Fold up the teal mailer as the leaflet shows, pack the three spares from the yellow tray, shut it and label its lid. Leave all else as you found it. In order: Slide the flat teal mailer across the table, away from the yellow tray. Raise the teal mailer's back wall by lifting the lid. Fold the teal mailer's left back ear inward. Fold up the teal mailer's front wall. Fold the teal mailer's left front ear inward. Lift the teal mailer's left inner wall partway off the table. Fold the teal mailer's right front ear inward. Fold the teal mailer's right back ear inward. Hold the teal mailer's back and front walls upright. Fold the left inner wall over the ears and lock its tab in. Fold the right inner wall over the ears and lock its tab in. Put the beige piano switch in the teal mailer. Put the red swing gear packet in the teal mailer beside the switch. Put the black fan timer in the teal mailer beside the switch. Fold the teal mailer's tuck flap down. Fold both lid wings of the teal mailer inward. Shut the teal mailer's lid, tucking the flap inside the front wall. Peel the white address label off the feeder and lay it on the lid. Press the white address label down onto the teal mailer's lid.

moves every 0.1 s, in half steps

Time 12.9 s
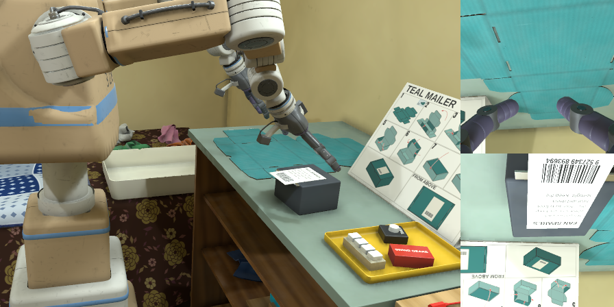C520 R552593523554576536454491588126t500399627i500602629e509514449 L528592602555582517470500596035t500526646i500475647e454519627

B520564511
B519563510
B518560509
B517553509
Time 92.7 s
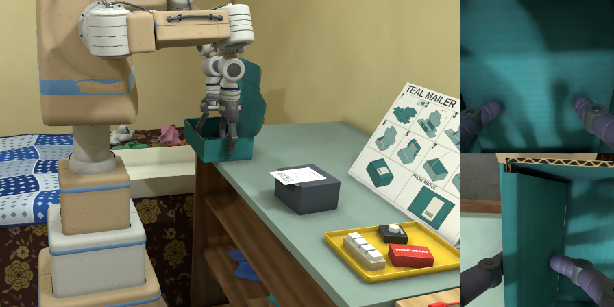C520 R504620597500600500467500594031t500471645i500519644e502528549 L495624622507598480594500533065t500541647i500460647e458524668

R498504500t500514497e497500506
R496504497e500502498 Li500499501
R498502498t500512497
R498504498
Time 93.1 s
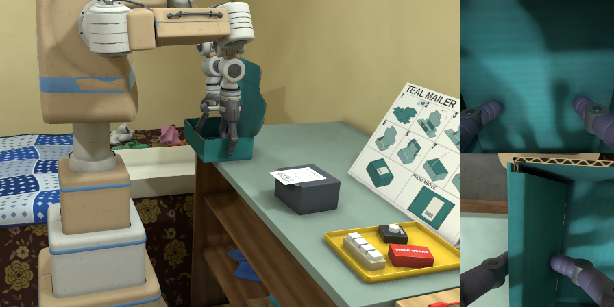C520 R504620596500600499466501594028t500476644i500520644e502527549 L495625622506598480594501533065t500541646i500459647e458524668

R498504498t500509497i500496499
R498504498t500514497i500490498
R498504498t500513497
R498504498i500490498
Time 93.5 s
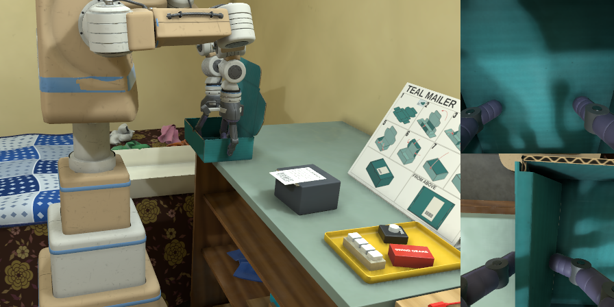C520 R505621595500600499466501594020t500480644i500517644e503528548 L495625622506598480594501533065t500541646i500459647e458524668

R496502497
R498502498
R498504498
Ri500490497
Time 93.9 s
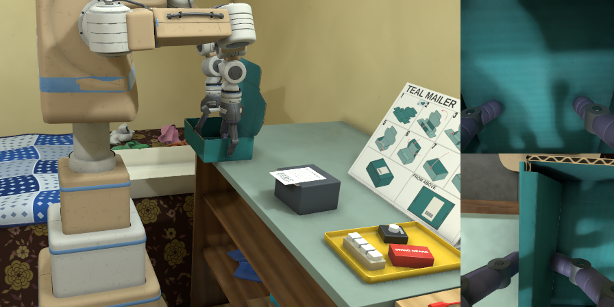C520 R505621595500600500466500594020t500482644i500518645e503528547 L495625622506598480594501533065t500541646i500459647e458524668

Rt500508498
Lt500500499
Rt500510497i500488496
R499504496504502501500t500517493i500478490
R499504492508502501500t500519491i500474488
R499504492510500503500t500521491i500472487
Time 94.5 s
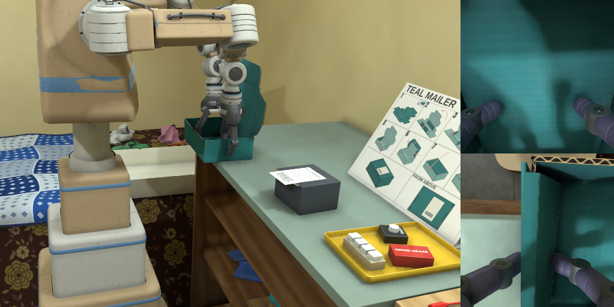C520 R505621594499600504466496594017t500484643i500517644e505528544 L495625622506598480594501533065t500542645i500460646e458524668

R499504494513500506500 Lt500499501
R499504494513500506500i500472487
R499504494515500506500i500471487
R499504494515500506500
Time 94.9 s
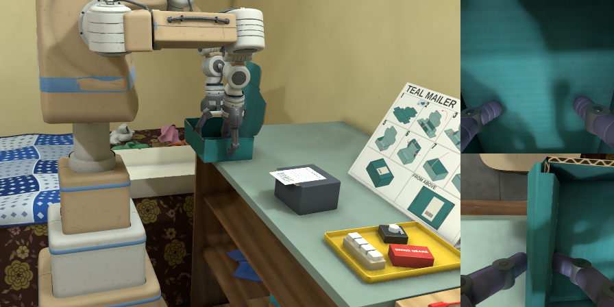C520 R505621594495599514467485593016t500486642i500519645e509529536 L495625622506598480594501533065t500541646i500459646e458524668

R499504494513500506500t500517493i500469485
R499504496509500505500
hold
Rt500514494i500467483
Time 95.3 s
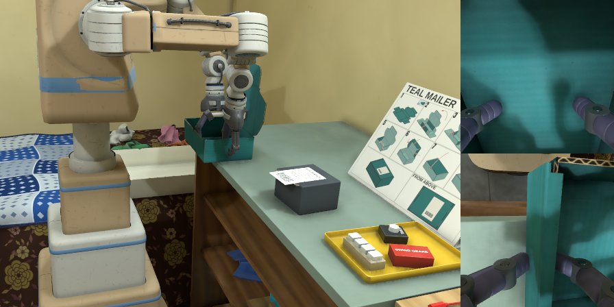C520 R505621593493598520467479592016t500487642i500520646e511531530 L495625622506598480594501533065t500541646i500459646e458524668

hold
R498504500492500497500 Lt500499501
R496504499481500491500
R496504499473500490500
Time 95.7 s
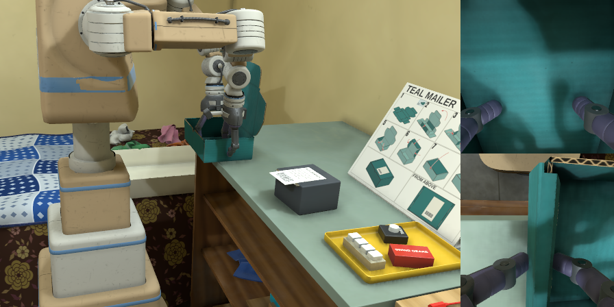C520 R505621594497599511466488593016t500486643i500519645e509530535 L495625622507598480594500533065t500541646i500459646e458524668

R498506500473500490500
R498506498481500493500
Rt500517493i500470486
hold
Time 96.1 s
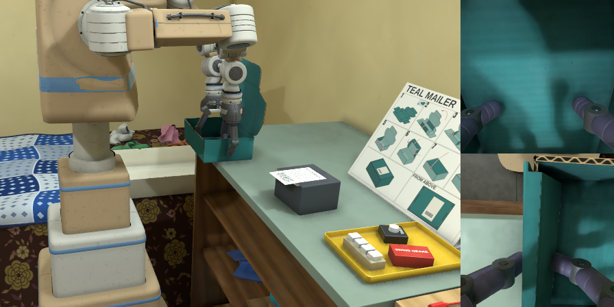C520 R505621594500600501466499594016t500485644i500518644e504528545 L495625622507598480594500533065t500541647i500459646e458524668

hold
R499504496502500500500
R498504498506500501500 Lt500500499
R499504496510500503500
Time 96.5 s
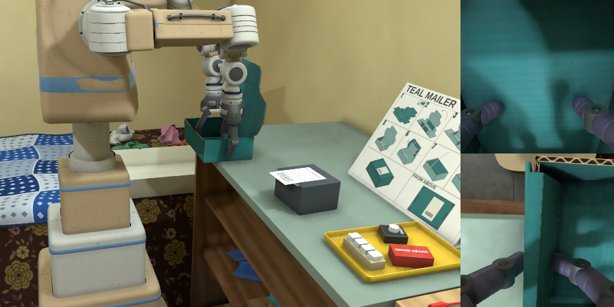C520 R505621594499600504466496594016t500485644i500517644e505528544 L495625622507598480594500533065t500541646i500459646e458524668

R499504496513500506500
R499506494515500506500 Li500499502
R499504494515500506500
R499504496515500506500
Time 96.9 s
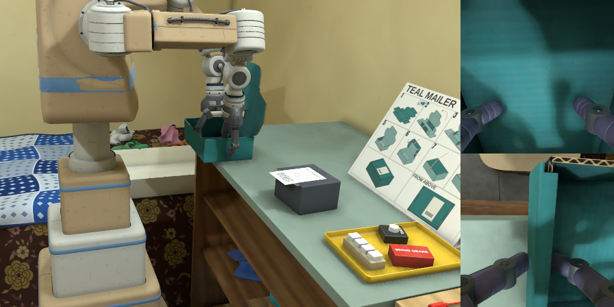C520 R505621593495599514466485593012t500487643i500516644e509530535 L495625622506598480594501533065t500541646i500460647e458524668

R499504496513500506500
R498502498510500503500 Lt500499501
hold
Rt500515494i500475487 Li500499501
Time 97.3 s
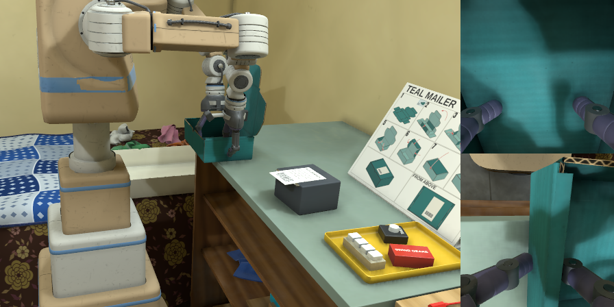C520 R505622593494598519466480592003t500490642i500510643e511531530 L495625622506598480594501533065t500541646i500459647e458524668

R496500503500500500500t500516493
R496502503490500497500 Lt500499500
R495502505479500493500
R495502505475500491500
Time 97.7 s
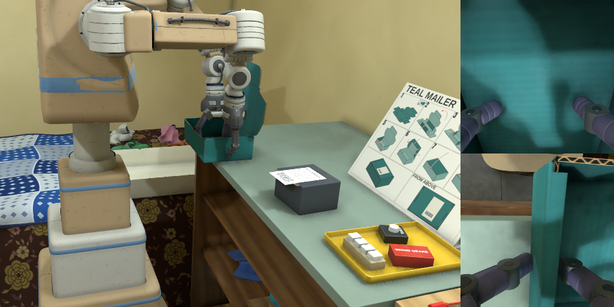C520 R505622593497600509466490594003t500490642i500510643e509530536 L495625622506598480594501533065t500541646i500459647e458524668

R495502505475500491500e466488574
R496502503485500494500
hold
hold
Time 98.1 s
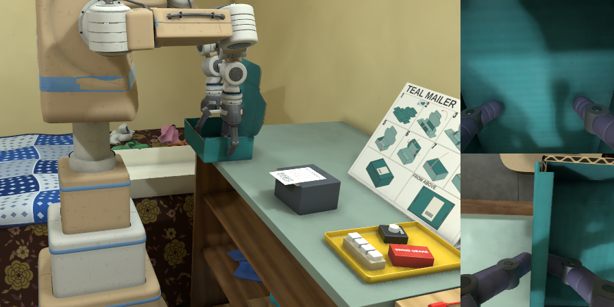C520 R505622593500600500466500594003t500490643i500509643e504528545 L495625622506598480594501533065t500541646i500459647e458524668

Rt500514494i500480490 L496488497t500502500i500497501
Rt500511496i500485494 L496464497498498498500i500496501
Rt500508497i500488496 L501444494487498492500i500498500
Rt500507498i500491497 L501440492471500488500t500501500i500500499
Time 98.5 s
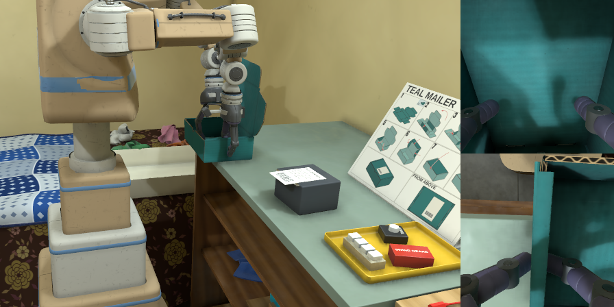C520 R505622593500600500466500594004t500489643i500510644e504528545 L495617621510596474594500534069t500543646i500456647e456521672

Rt500506498i500493497 L504440486452500484500t500501500
Rt500505499i500494498 L509442479440500478500
Rt500504498i500495498 L518454454442500478500
Ri500496499 L528468425448500481500e485556520
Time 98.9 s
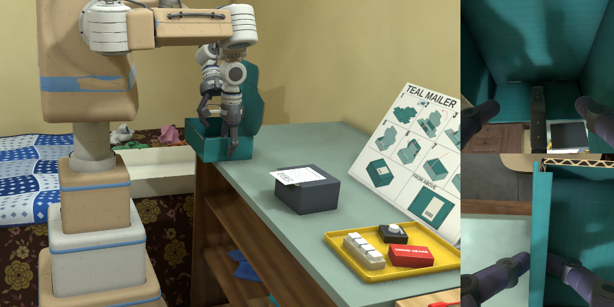C520 R505622593500600500466500594005t500488644i500510644e504528545 L498606612522576439594500534069t500543646i500457647e445526689

Rt500505498i500497499 L535478406454500484500
Rt500507498i500496499 L533484403460500485500
Rt500506499 L518504438475500489500
L505522476
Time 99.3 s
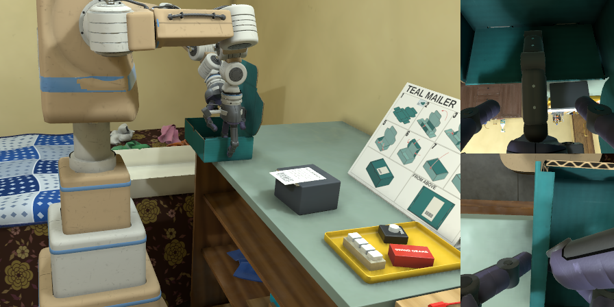C520 R505622593500600500466500594005t500489644i500511644e504528545 L504605597528558423594500534069t500543646i500457647e447538686

L499526496
L498522500
Ri500495499 L498518500
L498516498
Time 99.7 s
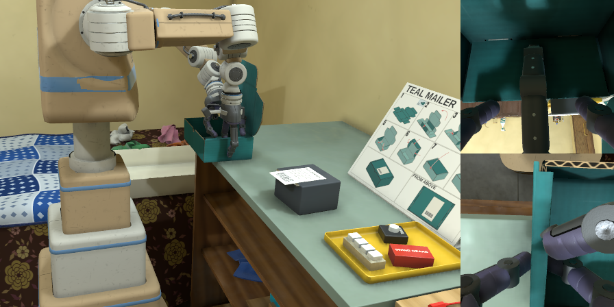C520 R505622593500600500466500594005t500489644i500511644e504528545 L504609597528557423594500534070t500543646i500457646e447542685

L498518500
Rt500506498i500494499 L496524499
hold
hold
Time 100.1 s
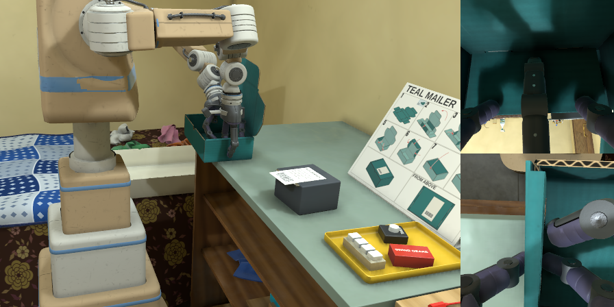C520 R505622593500600500466500594005t500489645i500510645e504528545 L504612597528557423594500534070t500543646i500457646e447544685

Ri500495498 L499500496500500500500
Rt500507497
Li500500501
L499496496
L499484496
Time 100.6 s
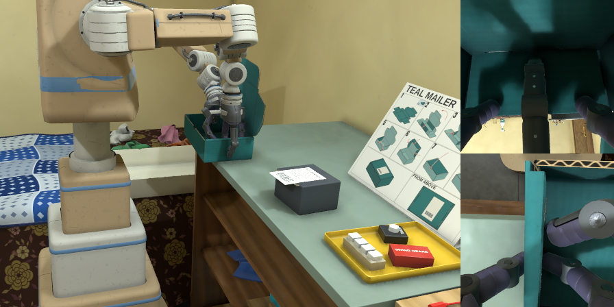C520 R505622593500600500466500594005t500489644i500510645e504528545 L504612597528557423594500534070t500544646i500457647e447544685

L498472498
L501472492
L502480488
L501494490
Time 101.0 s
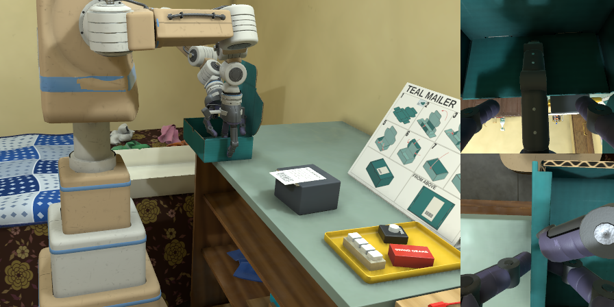C520 R505622593500600500466500594005t500490644i500511645e504528545 L504607596528557423594500534070t500544646i500457647e447542685

L499506496i500500499
L498514500
L498516500
L498522502
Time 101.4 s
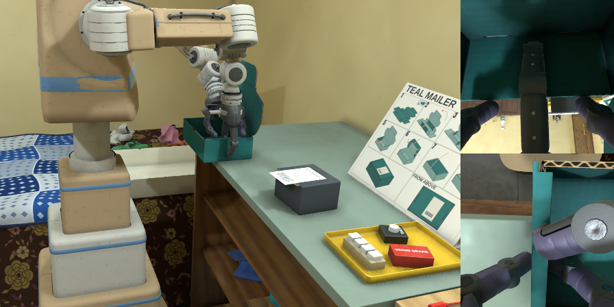C520 R505622593500600500466500594005t500490644i500511645e504528545 L505608596528556422594500534070t500543646i500456646e447543684

L496526501i500501501
L496528501
hold
hold
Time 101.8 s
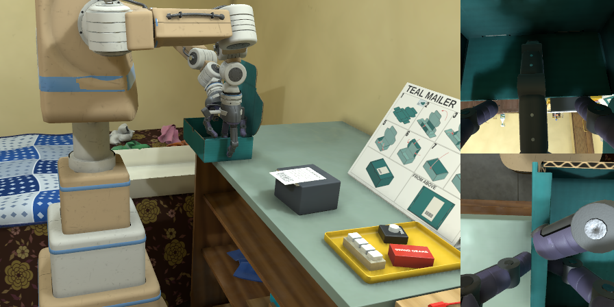C520 R505622593500600500466500594005t500490644i500511645e504528545 L505608596528555421594500534070t500543646i500456646e447544685

Rt500508497i500490497 L494496503i500502502
Rt500513495i500483493 L491468507i500503502
Rt500513494i500482492 L487456524e487460524
Ri500482492 L476462547i500500499
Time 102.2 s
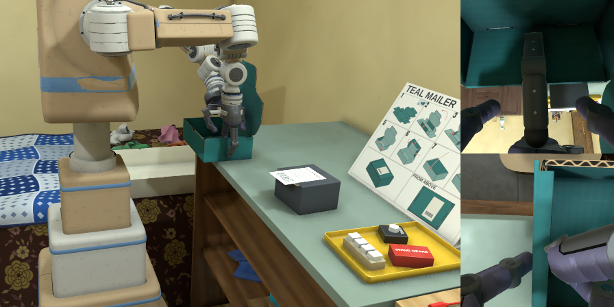C520 R505622593500600500466500594004t500491644i500511645e504528545 L503604599528557423594500534069t500544646i500458647e446539688

L468474560i500499499
R500500498 L465482564
R518498488500502500500 L462484558
R537498477500506500500 L461484551
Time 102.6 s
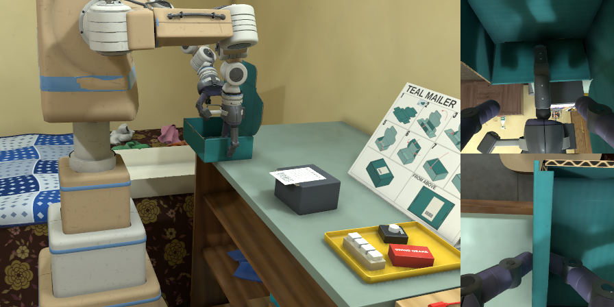C520 R507622593500600500466500594004t500491644i500511645e505528544 L496600612528557423594500534070t500544646i500457647e436535698

R550498470500506500500 L460484547
R550498470500506500500 L460484543
R548498472500506498500 L460486545
R546498472500506498500 L458486545
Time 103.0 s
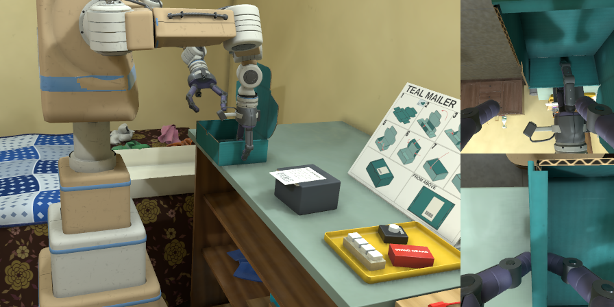C520 R517622587500600500470500596004t500491644i500511645e507528540 L488597623528557423594500534070t500544646i500457647e424532705

R546496474500506500500 L460486545e453482522
R544496473 L460484545
R537498477500504500500 L460484547
R529500482500504498500 L460486543
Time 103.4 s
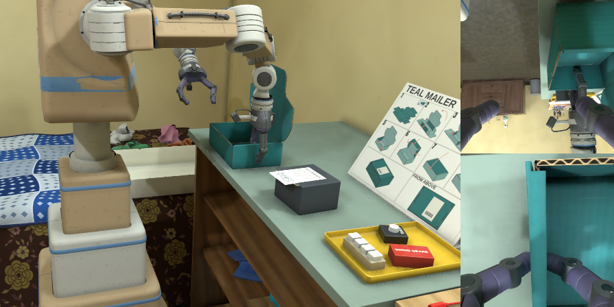C520 R527622582500600500474500596004t500491644i500511645e508528537 L479594633529557423594499534070t500544646i500457647e412529710

R515500490 L474490527
hold
L500498498
hold
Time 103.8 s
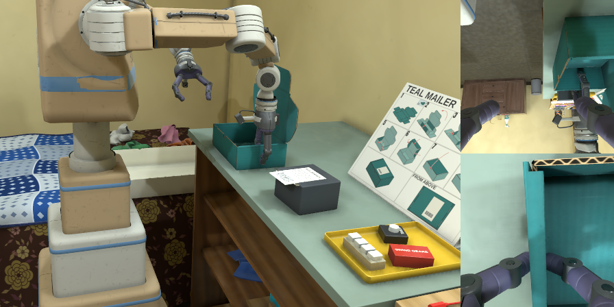C520 R529622581500600500474500597004t500491644i500511645e508528536 L476593637528557423594500534070t500544646i500457647e408528712

hold
hold
L499498496
L499498494
hold
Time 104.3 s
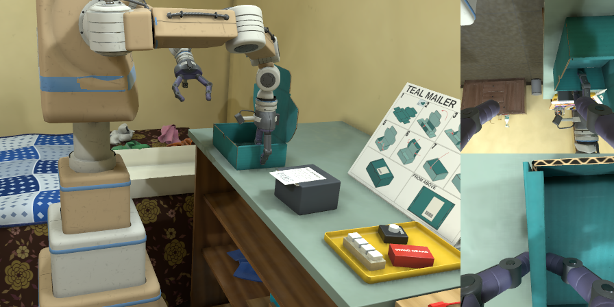C520 R529622581500600500475500597004t500491644i500511645e508528536 L476593637528557423594500534070t500544646i500457647e408528711

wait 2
Rt500506497i500490496
Rt500501500i500499500
Rt500498500i500502500
Rt500496500i500504500
Rt500488500i500511500
Rt500483501i500516500
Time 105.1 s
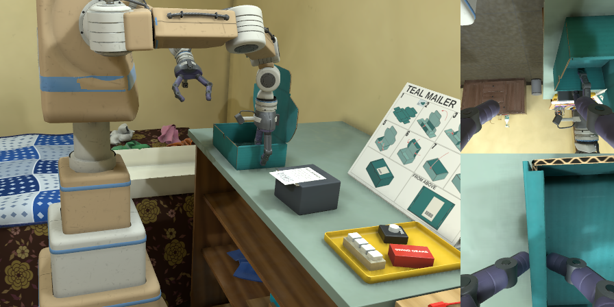C520 R529622581500600500475500597015t500485644i500516646e508528536 L476593637528557423594500534070t500544646i500457647e408528711

Rt500487502i500513501
Ri500507500
Rt500498501i500502501
Rt500499500
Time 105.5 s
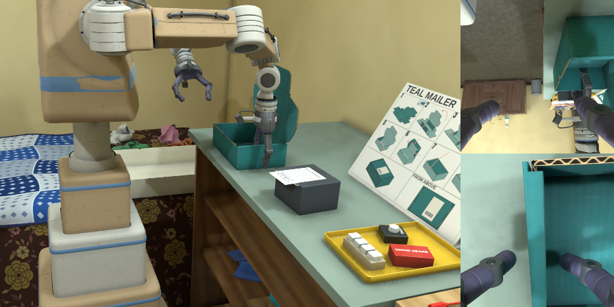C520 R529622581500600500475500597039t500472646i500528646e508528536 L476593637528557423594500534070t500544646i500457647e408528711

R498484498
R499460496i500499500
R497436496
R497416496
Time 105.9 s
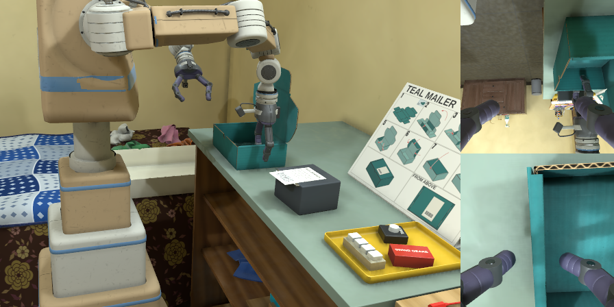C520 R529615581501600500475500597040t500472646i500528647e509524535 L476593637528557423594500534070t500544646i500457647e408528711

R496404497e490434501
R499400496e483424504
R506412472e490436481 L493502523
R519440430500500498500e502448442 L481514570500500502500
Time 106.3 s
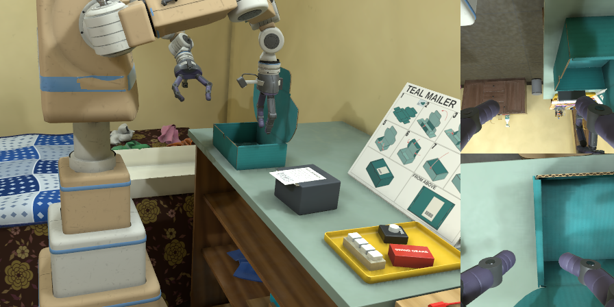C520 R530595579501600500475500597040t500472646i500528647e507509532 L476593639528557423594500534070t500544646i500457647e407528712

R529466399501500496500e507460414 L472520603498500502500
R533480389501500496500e508476408 L467518613
R533488387501500496500e505490412 L461518612
R533490383499500496500e499494413 L455520613
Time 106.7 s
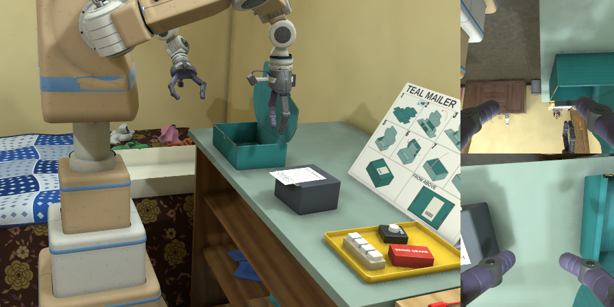C520 R537590557504600501475500597040t500472646i500528647e508502511 L469598662528556422594501534070t500544646i500457647e397529713

R533492385499500496500e495496419 L446520608
R535490390e492502422 L438518603e484510502
R533490389499500496500 L427518593e488514502
R533490389 L418514586e494508499
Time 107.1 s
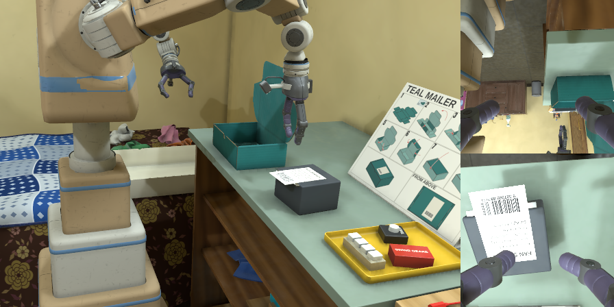C520 R543589536506600501475500597040t500472646i500528647e506502492 L458602683528556422594501534070t500544646i500457647e391530714

R533488385499500496500 L407508581502502500500e498502500
R535486388499500496500 L401500566504502501500e500502500
R526488413499502496500 L419494546e506498501
R512494457 L459494519e512496500
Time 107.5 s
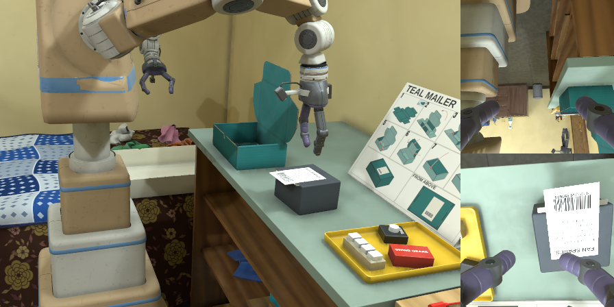C520 R551586511509600501475502597040t500472646i500528647e502503480 L437604700529557423594500535070t500544646i500457647e389531714

L490496503500502500500e514500500
hold
R498498500
hold
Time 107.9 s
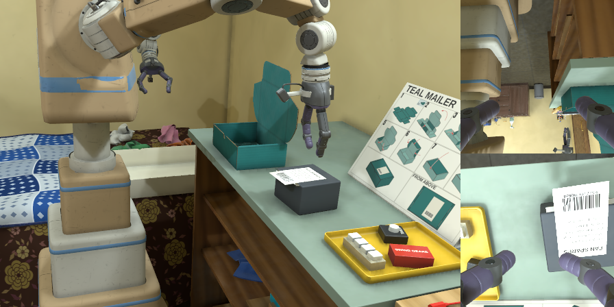C520 R552586510510600500475502597040t500472646i500528647e501503480 L436604701528557423594500534070t500544646i500457647e390531714

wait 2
R498498498
hold
L499496496
hold
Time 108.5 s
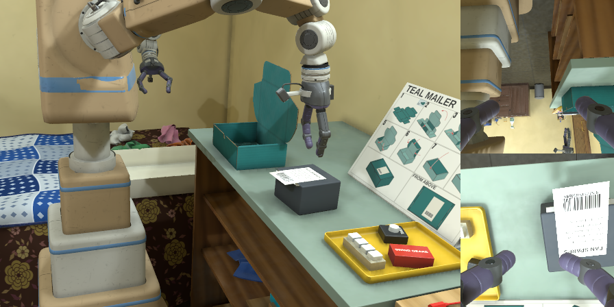C520 R552586509510600500475502597040t500472646i500528647e501503479 L436604701528557423594500534070t500544646i500457647e390531714

hold
hold
B506498500
B515493499
